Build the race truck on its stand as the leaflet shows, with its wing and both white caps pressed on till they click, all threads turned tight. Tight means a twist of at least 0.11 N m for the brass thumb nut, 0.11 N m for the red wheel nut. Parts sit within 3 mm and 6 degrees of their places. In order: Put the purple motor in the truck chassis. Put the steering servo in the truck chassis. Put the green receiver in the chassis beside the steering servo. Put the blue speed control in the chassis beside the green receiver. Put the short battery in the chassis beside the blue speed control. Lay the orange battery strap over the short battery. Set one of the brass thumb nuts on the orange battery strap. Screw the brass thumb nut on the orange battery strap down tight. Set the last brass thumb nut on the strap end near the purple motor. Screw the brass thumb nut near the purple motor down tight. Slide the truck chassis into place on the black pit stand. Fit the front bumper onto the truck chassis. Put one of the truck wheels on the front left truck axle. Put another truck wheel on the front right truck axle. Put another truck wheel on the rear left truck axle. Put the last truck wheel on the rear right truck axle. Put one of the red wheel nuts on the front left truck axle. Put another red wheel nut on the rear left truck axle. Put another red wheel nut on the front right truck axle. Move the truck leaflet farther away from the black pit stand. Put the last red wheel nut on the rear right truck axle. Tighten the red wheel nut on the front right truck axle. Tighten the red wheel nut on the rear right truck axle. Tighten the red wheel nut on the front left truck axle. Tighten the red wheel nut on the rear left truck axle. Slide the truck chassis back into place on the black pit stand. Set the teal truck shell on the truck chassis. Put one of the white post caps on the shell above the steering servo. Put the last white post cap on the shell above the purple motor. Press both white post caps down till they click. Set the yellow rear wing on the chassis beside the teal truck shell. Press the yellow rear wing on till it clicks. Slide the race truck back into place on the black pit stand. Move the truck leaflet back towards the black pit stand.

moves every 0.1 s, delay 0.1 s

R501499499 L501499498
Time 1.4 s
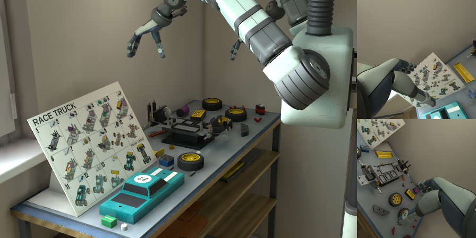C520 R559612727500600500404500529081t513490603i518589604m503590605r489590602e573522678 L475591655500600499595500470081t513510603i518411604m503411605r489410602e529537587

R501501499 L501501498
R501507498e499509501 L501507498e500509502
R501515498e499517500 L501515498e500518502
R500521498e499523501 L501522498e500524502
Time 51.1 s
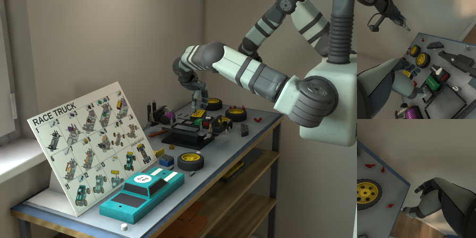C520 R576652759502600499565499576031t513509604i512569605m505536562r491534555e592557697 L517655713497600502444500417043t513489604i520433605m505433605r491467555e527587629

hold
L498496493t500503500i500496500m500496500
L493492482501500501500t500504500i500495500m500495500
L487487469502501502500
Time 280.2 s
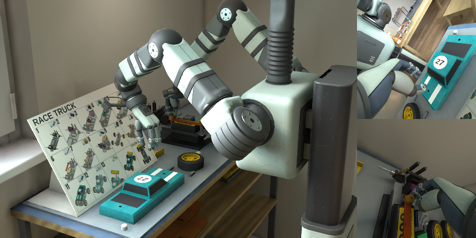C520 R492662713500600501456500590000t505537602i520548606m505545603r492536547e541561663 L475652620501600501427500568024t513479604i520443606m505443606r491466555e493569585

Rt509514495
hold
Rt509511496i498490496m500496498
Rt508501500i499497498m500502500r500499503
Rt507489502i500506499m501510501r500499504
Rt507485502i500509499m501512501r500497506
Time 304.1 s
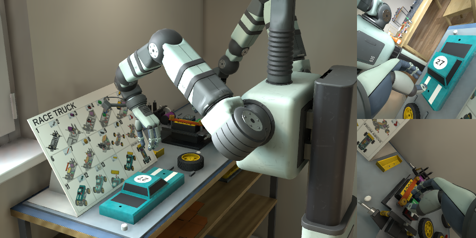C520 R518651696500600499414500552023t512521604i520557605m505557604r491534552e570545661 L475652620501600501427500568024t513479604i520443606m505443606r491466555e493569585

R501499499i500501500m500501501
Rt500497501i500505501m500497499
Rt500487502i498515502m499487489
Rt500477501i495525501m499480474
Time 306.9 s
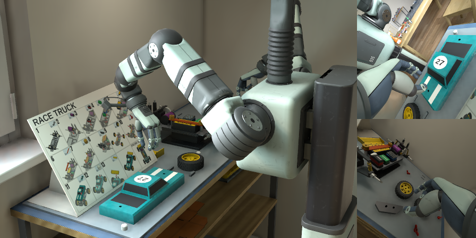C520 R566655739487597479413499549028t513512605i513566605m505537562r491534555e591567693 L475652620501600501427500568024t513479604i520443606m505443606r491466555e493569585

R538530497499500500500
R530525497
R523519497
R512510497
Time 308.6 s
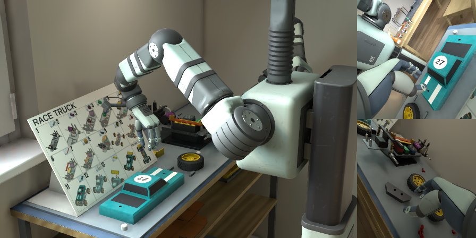C520 R564669741496597475401499513028t513512605i513566605m505537563r491534555e594583702 L475652620501600501427500568024t513479604i520443606m505443606r491466555e493569585

hold
hold
R501499498
hold
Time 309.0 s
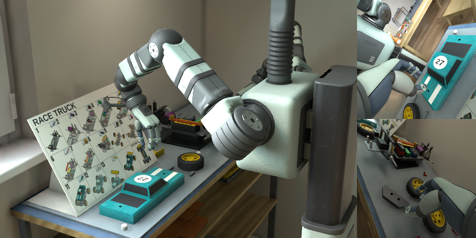C520 R561669741497597474400499508028t513512605i513566605m505537563r491534555e593584702 L475652620501600501427500568024t513479604i520443606m505443606r491466555e493569585

R500503498
R500513495
R500522492
R501523491
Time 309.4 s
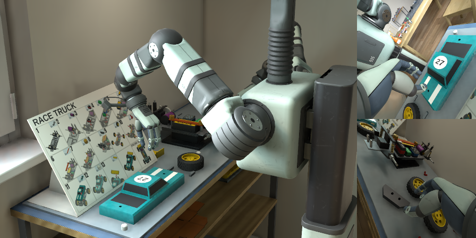C520 R561672740497597474400499508028t513512605i513566605m505537563r491534555e592586703 L475652620501600501427500568024t513479604i520443606m505443606r491466555e493569585

R501520493
R500517493
R500513495
R500507496
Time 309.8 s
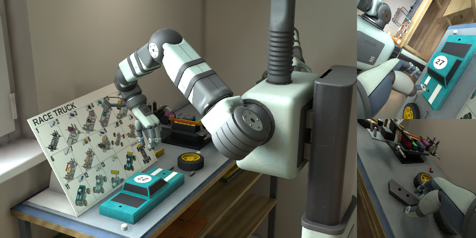C520 R561681738497597474400499508028t513512605i513566605m505537563r491534555e591590705 L475652620501600501427500568024t513479604i520443606m505443606r491466555e493569585

hold
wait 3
R500498499
hold
R500498498
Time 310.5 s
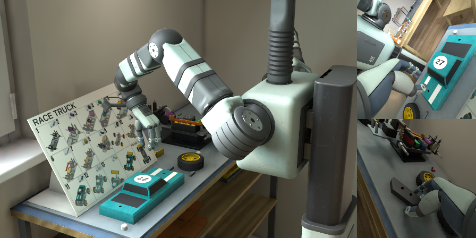C520 R561682737497597474400499508028t513512605i513566605m505537563r491534555e591591705 L475652620501600501427500568024t513479604i520443606m505443606r491466555e493569585

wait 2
Rt500501500i500499500
Rt500504500i500496500
Rt500505500i500495500
Rt500505500i500495500
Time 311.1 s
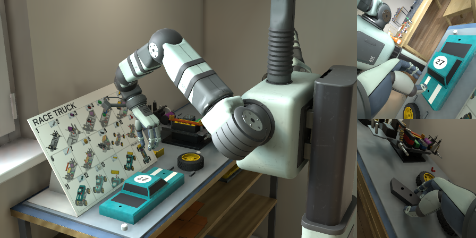C520 R561682737497597474400499508024t513514605i513564605m505537563r491534555e591590705 L475652620501600501427500568024t513479604i520443606m505443606r491466555e493569585

Rt500505500i500495500
Rt500504500i500495500
Rt500504500i500495500
Rt500504500i500495500
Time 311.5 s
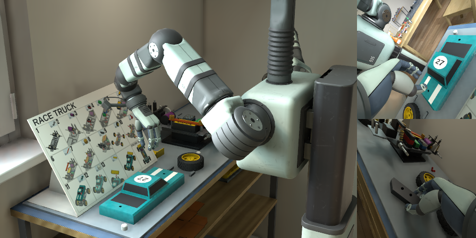C520 R561682737497597474400499508016t513519605i513558606m505537563r491534555e591590705 L475652620501600501427500568024t513479604i520443606m505443606r491466555e493569585

Rt500501499i500498499
Rt500509497i501490497m500500498r500500499
Rt501517495i502483494m500500497r500500497
Rt502522494i503480493
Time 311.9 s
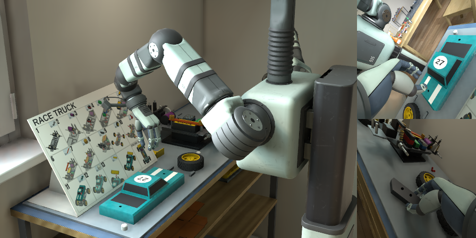C520 R561682737497597474400499508014t513521604i513556605m505537561r491534554e591590705 L475652620501600501427500568024t513479604i520443606m505443606r491466555e493569585

Rt502521494m500500497r500500498
R500496499r500500498
R500493499m500500497r500500498
R500486498r500500498
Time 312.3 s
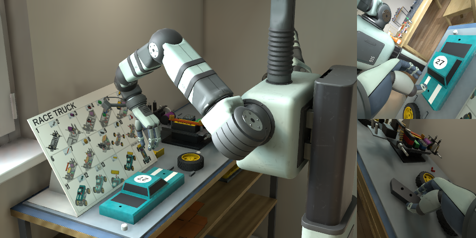C520 R561681737497597474400499508013t513521604i513556605m505537558r491534551e591590705 L475652620501600501427500568024t513479604i520443606m505443606r491466555e493569585

R501479498
R501473498m500500498r500501498
R500473498
R500480498
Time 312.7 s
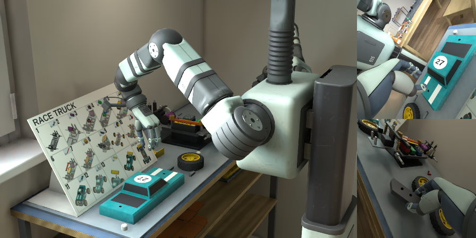C520 R561673737497597474400499508013t513521604i513556605m506537555r491535549e590585703 L475652620501600501427500568024t513479604i520443606m505443606r491466555e493569585

Rm500500498r500501498
R501498499
hold
hold
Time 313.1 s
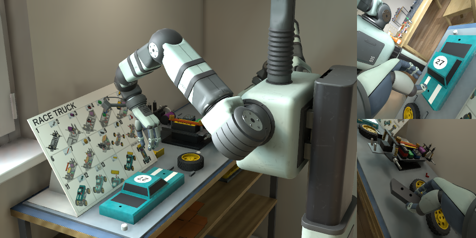C520 R561669737497597474400499508013t513521604i513556605m506537553r491536547e590582702 L475652620501600501427500568024t513479604i520443606m505443606r491466555e493569585

hold
hold
R500499498
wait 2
R499488493500501500500
R497475488500502500500
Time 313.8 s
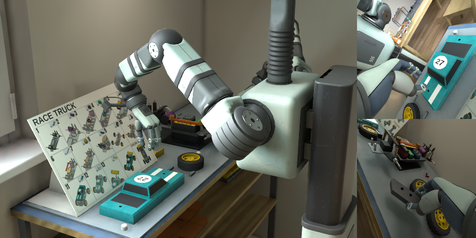C520 R561668737497596474400499509013t513521604i513556605m506537553r491536547e590580701 L475652620501600501427500568024t513479604i520443606m505443606r491466555e493569585

R494461483500503500500
R492456478500505500500
R490457472499507500500
R487463466499510500500
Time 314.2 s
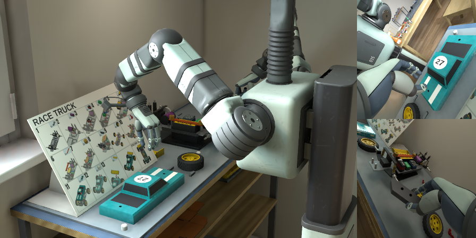C520 R557652728495596474401499516013t513521604i513556605m506537553r491536547e585565691 L475652620501600501427500568024t513479604i520443606m505443606r491466555e493569585

R485475460499513500500
R483486455498515500500
R482498452498517501500
R482508452498516500500e470487473
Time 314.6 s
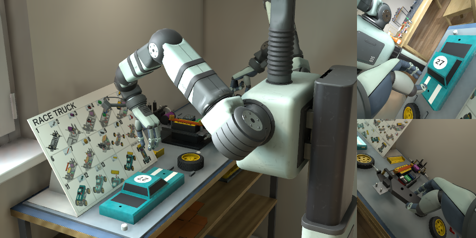C520 R550645711489596474407499536013t513521604i513556605m506537553r491536547e575552676 L475652620501600501427500568024t513479604i520443606m505443606r491466555e493569585

R484517456499512500500e466499485
R486523464499508500500e472507498
R492527478e485513511
R497526490e494515519
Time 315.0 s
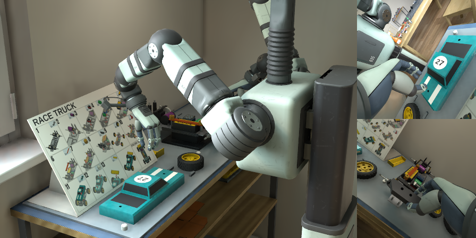C520 R545654696486596474412500548013t513521604i513556605m506537553r491536547e565553673 L475652620501600501427500568024t513479604i520443606m505443606r491466555e493569585

R500521496e498515519
R501515498e498512515
R501508498500501500500
hold
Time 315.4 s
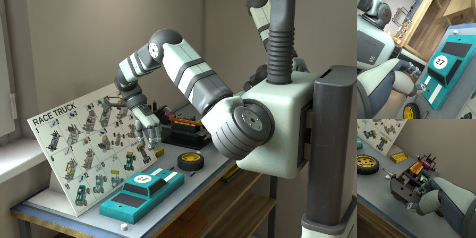C520 R545661696486596474412500548013t513521604i513556605m506537553r491536547e564557679 L475652620501600501427500568024t513479604i520443606m505443606r491466555e493569585

hold
hold
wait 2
R500499500
hold
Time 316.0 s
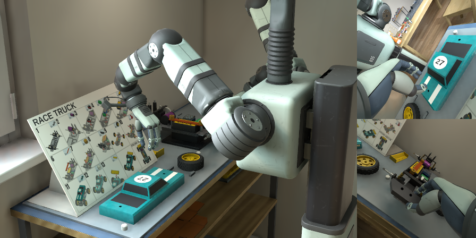C520 R545662695486595474413500549013t513521604i513556605m506537553r491536547e564558679 L475652620501600501427500568024t513479604i520443606m505443606r491466555e493569585

hold
hold
R501500499500500501500
R501501499
R501504499500500501500
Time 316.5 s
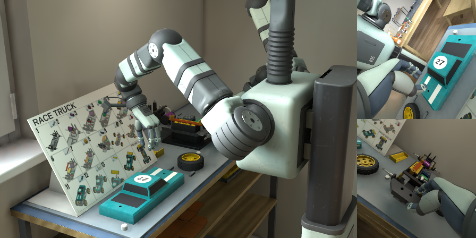C520 R544662696485595474413500549013t513521604i513556605m506537553r491536547e565558680 L475652620501600501427500568024t513479604i520443606m505443606r491466555e493569585

R500507498
R500506498
hold
hold
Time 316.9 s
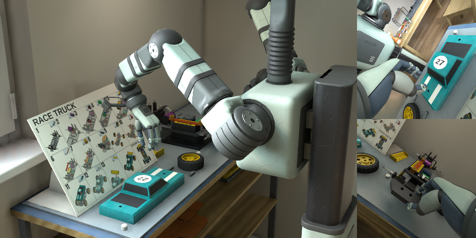C520 R544664696484595474413499549013t513521604i513556605m506537553r491536547e565560682 L475652620501600501427500568024t513479604i520443606m505443606r491466555e493569585

hold
hold
R500503499
R500507499
R501509499
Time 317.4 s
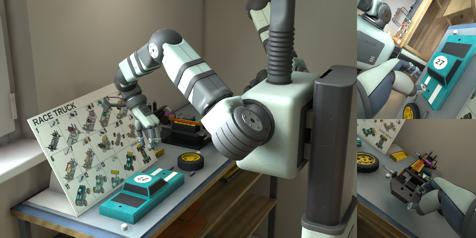C520 R544666696484595474413499549013t513521604i513556605m506537553r491536547e565561684 L475652620501600501427500568024t513479604i520443606m505443606r491466555e493569585

R501508499
hold
hold
hold
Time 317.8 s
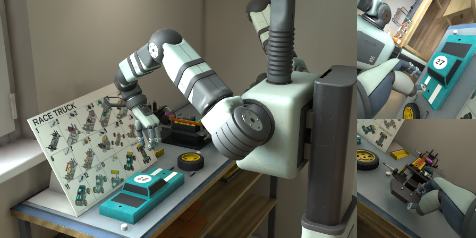C520 R544668696484595474413499549013t513521604i513556605m506537553r491536547e565563685 L475652620501600501427500568024t513479604i520443606m505443606r491466555e493569585

hold
Rt501515496i502485496
Rt501505499i501495499
R501500498t500499500i500501500
hold
Rt500499500
Rt500499500i500500499
Rt500497500i500502500
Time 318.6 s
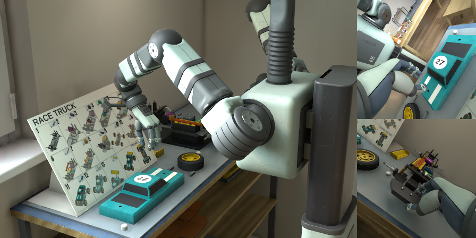C520 R544668696484595474413499549016t513519604i513558605m506537553r491536547e565563685 L475652620501600501427500568024t513479604i520443606m505443606r491466555e493569585

Ri500503500
Ri500502500
Ri500501500m500499504r500499504
Rm500499506r500498506
R501497499m500499506r500499506
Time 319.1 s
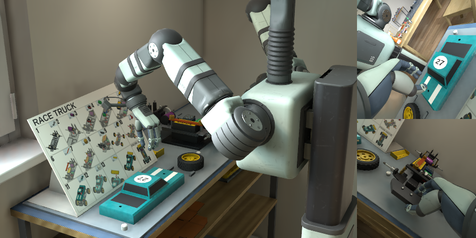C520 R545668696484595474413499549019t513517604i513561605m506536555r491535549e565563686 L475652620501600501427500568024t513479604i520443606m505443606r491466555e493569585

R502493500i500501500m500500505r500499505
R503485502r500500503
R504478504
R505474505m500501501
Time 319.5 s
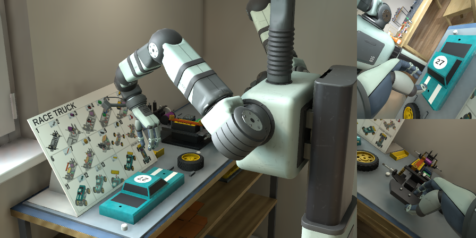C520 R545664697484595474413499549020t513517604i513561605m506536561r491534555e566559682 L475652620501600501427500568024t513479604i520443606m505443606r491466555e493569585

R504475505
R503484503
hold
hold
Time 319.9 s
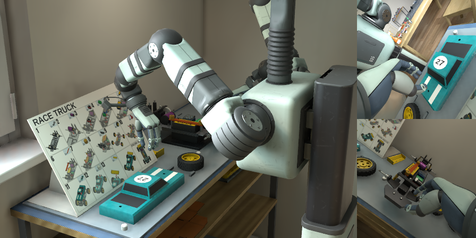C520 R547656699485595474413499549020t513517604i513562605m506537562r491534555e567554677 L475652620501600501427500568024t513479604i520443606m505443606r491466555e493569585

hold
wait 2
R500499498
R500499498
hold
